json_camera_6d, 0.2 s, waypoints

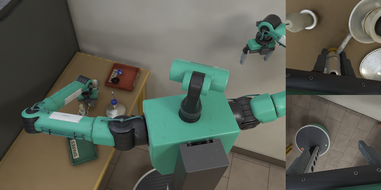R 530 -168 1326, 1 59 80, 98 -15 9, 110. L -312 59 1656, 2 59 81, 100 -9 4, 28. Base. Camera 2207, -1 -59 -81
{"right": {"position": [0.530, -0.168, 1.326], "rotation": [-0.174, -0.792, 0.586, 0.985, -0.147, 0.094], "gripper": 0.110}, "left": {"position": [-0.312, 0.059, 1.656], "rotation": [-0.097, -0.801, 0.590, 0.995, -0.087, 0.044], "gripper": 0.028}, "base": [0.000, 0.000, 0.000]}

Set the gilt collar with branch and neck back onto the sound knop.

{"right": {"position": [0.530, -0.167, 1.326], "rotation": [-0.174, -0.793, 0.584, 0.985, -0.146, 0.095], "gripper": 0.110}, "left": {"position": [-0.306, 0.031, 1.617], "rotation": [-0.097, -0.802, 0.589, 0.995, -0.087, 0.045], "gripper": 0.000}, "base": [0.000, 0.000, 0.000]}
